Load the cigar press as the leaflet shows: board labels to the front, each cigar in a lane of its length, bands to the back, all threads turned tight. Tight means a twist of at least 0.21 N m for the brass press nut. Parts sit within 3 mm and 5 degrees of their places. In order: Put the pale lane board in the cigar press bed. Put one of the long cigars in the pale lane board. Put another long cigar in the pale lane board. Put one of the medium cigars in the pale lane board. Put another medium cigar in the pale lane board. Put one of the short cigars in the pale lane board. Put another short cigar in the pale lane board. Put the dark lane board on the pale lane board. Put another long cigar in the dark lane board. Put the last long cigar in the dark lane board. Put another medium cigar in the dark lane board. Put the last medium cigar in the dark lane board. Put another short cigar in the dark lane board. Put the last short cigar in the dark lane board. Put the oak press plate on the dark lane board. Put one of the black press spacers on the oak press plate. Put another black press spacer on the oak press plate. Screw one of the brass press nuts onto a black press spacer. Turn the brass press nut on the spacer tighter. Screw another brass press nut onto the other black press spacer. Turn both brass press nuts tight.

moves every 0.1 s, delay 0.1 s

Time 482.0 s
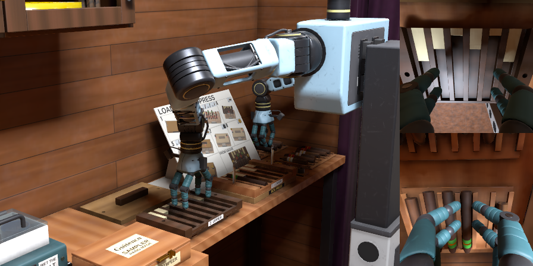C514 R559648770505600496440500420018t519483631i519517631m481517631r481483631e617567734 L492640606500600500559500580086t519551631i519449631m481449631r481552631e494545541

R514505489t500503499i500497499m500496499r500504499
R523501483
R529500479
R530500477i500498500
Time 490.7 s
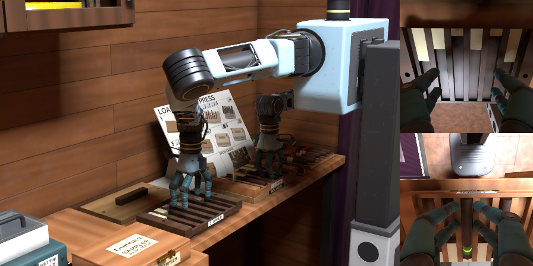C514 R554643669503600497441500420022t519481631i519519631m481519631r481480631e608583723 L492640606500600500559500580086t519551631i519449631m481449631r481552631e494545541

R515485517
R526491532
R537495547501500500500i500501500
R545498557
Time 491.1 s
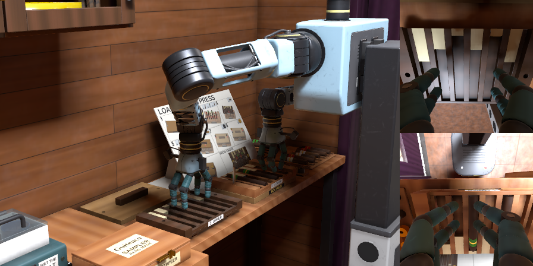C514 R559639676503600497441499420024t519480631i519520631m481520631r481480631e618578728 L492641605500600500559500580086t519551631i519449631m481449631r481552631e494545541

R549500562501500501500
R549501564
R547502565501500501500
R544503567502500500500
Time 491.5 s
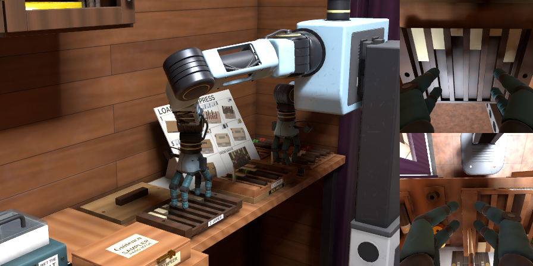C514 R574639696501600498441499420024t519480631i519520631m481520631r481480631e640563734 L492640606500600500559500580086t519551631i519449631m481449631r481552631e494545541

R542503568502500501500
R540504568
R538506565502500501500
R532509556
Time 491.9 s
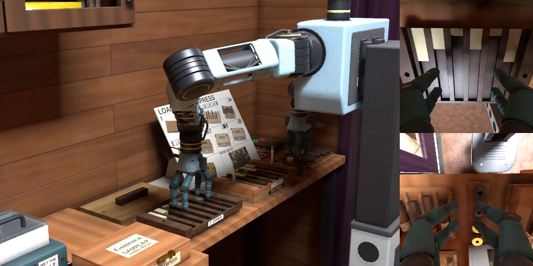C514 R587640719500600499441499420025t519480631i519520631m481520631r481480631e654548732 L492640606500600500559500580086t519551631i519449631m481449631r481552631e494545541

R525514542
R516513526
R509509512
R504504504
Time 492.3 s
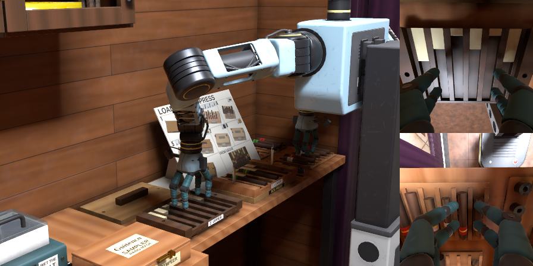C514 R594645733500600500441500419025t519480631i519520631m481520631r481480631e657545731 L492640606500600500559500580086t519551631i519449631m481449631r481552631e494545541

hold
hold
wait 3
R500499498
hold
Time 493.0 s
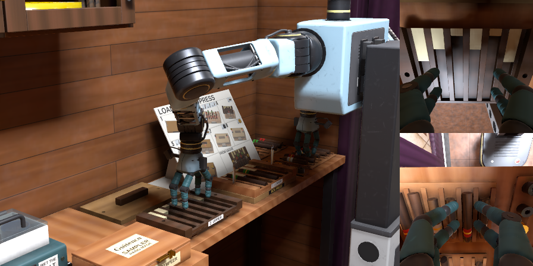C514 R595645733500600500441500420025t519480631i519520631m481520631r481480631e657545731 L492640606500600500559500580086t519551631i519449631m481449631r481552631e494545541

hold
R500500499
R500500499
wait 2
R501504499497500497500t500504500i500496500m500496500r500504500
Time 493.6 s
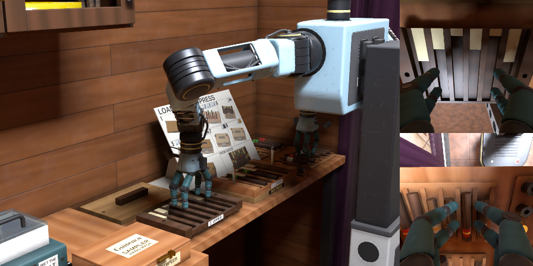C514 R595645733500600500441500420025t519480631i519520631m481520631r481480631e657546731 L492640606500600500559500580086t519551631i519449631m481449631r481552631e494545541

R500509499495500494500
R500513499495500494500t500501500i500498500m500499500r500501500
R501514499t500502500i500496499m500496499r500505499
R507510495t500499500i500501500m500501500r500501500
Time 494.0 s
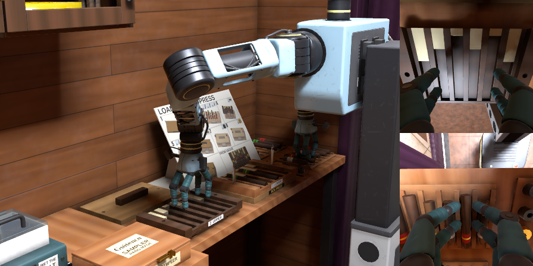C514 R595649733506600495441500420018t519483631i519517631m481517631r481483631e654550732 L492640606500600500559500580086t519551631i519449631m481449631r481552631e494545541

R515505489t500502499i500497499m500497499r500504498
R524501481r500503499
R531500476t500502500i500497499m500497499
R532500475i500498500
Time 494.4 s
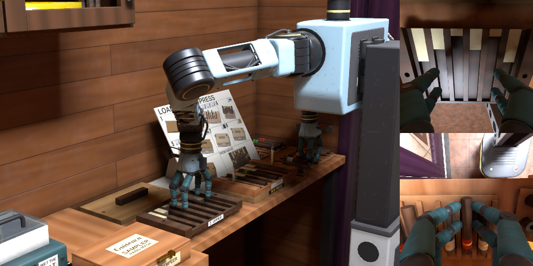C514 R601650728506600496441500419014t519485630i519515630m481516630r481485630e657547730 L492640606500600500559500580086t519551631i519449631m481449631r481552631e494545541

R529500478
R520500485
R511500492
hold
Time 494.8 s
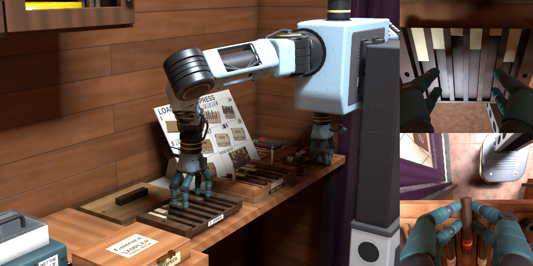C514 R608650723506600496441500419013t519485630i519514630m481516630r481485630e660542729 L492640606500600500559500580086t519551631i519449631m481449631r481552631e494545541

Rt500499501i500502501m500500501r500499501
hold
hold
Rt500495500i500506500m500505501r500494500
R501499499m500506501
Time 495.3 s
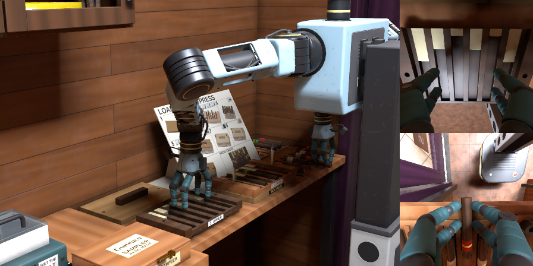C514 R609650723506600495441500420016t519484631i519516631m481517631r481484631e660542729 L492640606500600500559500580086t519551631i519449631m481449631r481552631e494545541

Rm500505500r500496500
Ri500502500m500502500
R501501499502500502500t500499500m500500499
R500503499504500505500
